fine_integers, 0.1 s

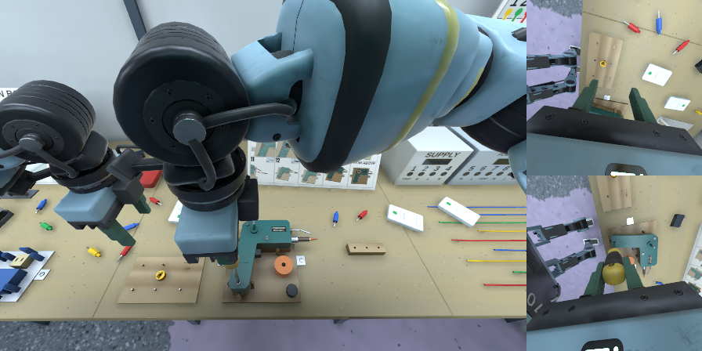R 330 51 236, 0 1 -100, 100 6 0, 31. L 397 236 177, -1 0 -100, 100 0 -1, 57. Base. Head 0 45. Camera 201 0 498, 71 0 -71, 0 -100 0
32954,5128,23581,-21460,-22847,-209,3088,39671,23606,17687,-22196,-22182,58,5662,0,0,0,-16,7858

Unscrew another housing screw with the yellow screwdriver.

32861,5038,23381,-15190,-27452,-76,35,39687,23601,17683,-22194,-22181,60,5662,-21,20,-1,-12,7836
